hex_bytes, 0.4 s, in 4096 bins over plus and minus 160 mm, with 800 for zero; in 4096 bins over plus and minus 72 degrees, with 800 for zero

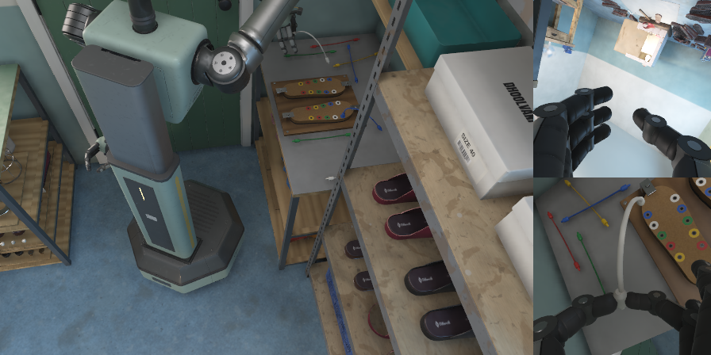R 157 1108 1393, 52 85 8, -22 22 -95, 6, tips 0 -14 129, 23 78 145, 0 10 132, -23 77 145. L -632 1438 952, -28 6 -96, 92 30 -25, 22, tips 0 21 145, 23 -19 147, 0 -19 147, -23 -19 147. Base. Camera 2089, 4 84 54, 100 -4 0

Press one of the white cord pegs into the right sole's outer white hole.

80F8107F480B80C803FFF8008008008008008008008008008008008007FD80480F800800800D3C80080080080080080080080080080080080055F8406E3
